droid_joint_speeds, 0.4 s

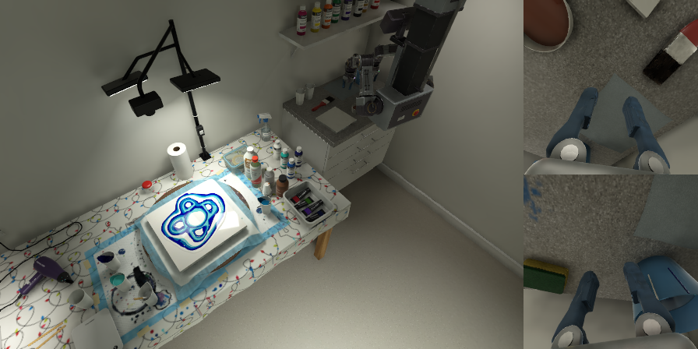R joints 130 17 49 90 69 -33 30, 433 -184 230, 4 -11 -99, 82 56 -3, 30. L joints 144 -14 22 88 4 -55 -33, 420 49 242, -1 0 -100, 82 57 0, 30. Torso joints 537. Base. Camera -971 1363 1452, 59 -26 -76, -44 -90 -3

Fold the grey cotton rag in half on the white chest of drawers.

[-0.44, -0.54, -0.10, -0.89, 0.08, -0.14, 0.58, 0.70, -0.38, -0.21, -0.26, -0.33, -0.27, 0.09, -0.70, 0.71, 0.000, 0.000, 0.000, 0.000]
